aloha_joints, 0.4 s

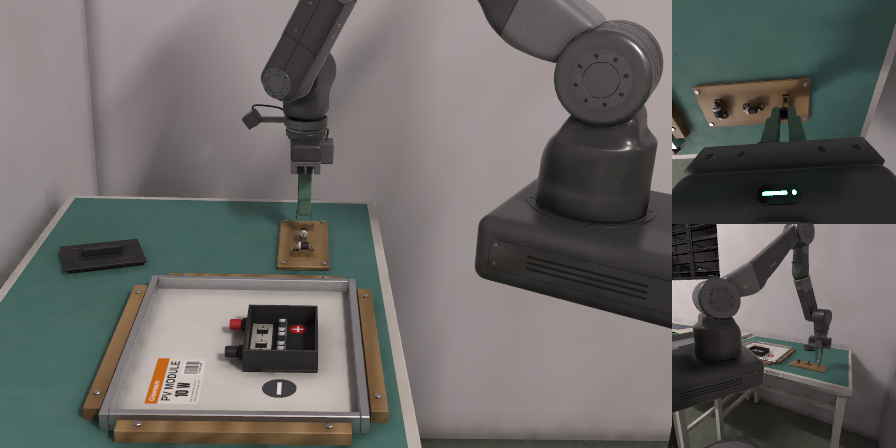R joints -6 57 94 0 28 -28, 530 -17 781, 0 0 -100, 57 -82 0, 11. Torso joints 492. Camera -232 1139 1299, 48 -80 -37, -85 -53 3
[-0.105, 1.003, 1.642, -0.007, 0.495, -0.489, 0.10, 0.492]

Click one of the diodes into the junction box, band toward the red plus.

[-0.300, 0.912, 1.776, 0.000, 0.452, -0.709, 0.00, 0.492]
